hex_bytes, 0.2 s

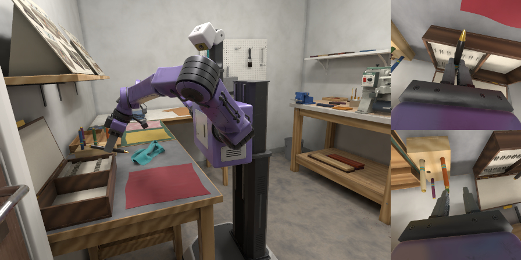R -408 196 1002, -63 66 -41, 50 -5 -86, 34. L -338 253 757, -50 87 -1, 21 11 -97, 12. Base. Camera 376, -1 26 97, 100 5 0

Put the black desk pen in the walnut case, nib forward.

81479B80F845761815A2B6F89438E17269947CDF08800800800
